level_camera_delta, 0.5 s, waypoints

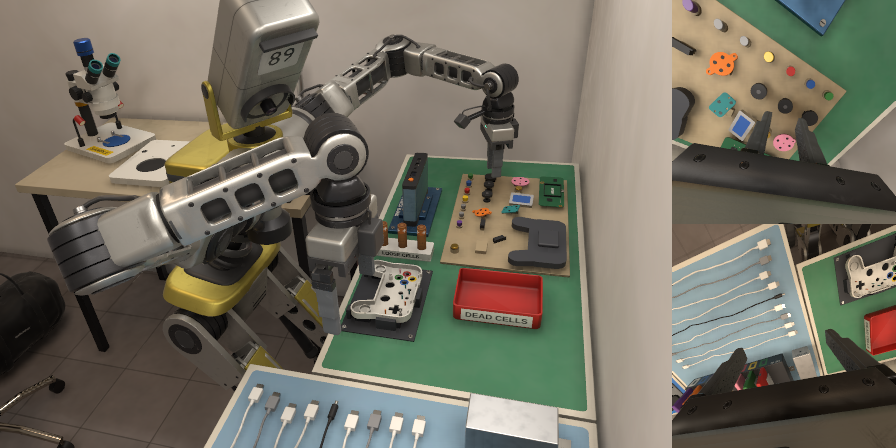R -26 490 588, 0 100 0, 39 0 92, 110. L 307 670 1217, 0 100 0, -2 0 100, 34. Base. Camera 738, -5 54 84, 100 9 0

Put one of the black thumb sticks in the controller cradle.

R500500500 L498533500500500500500 B500500500
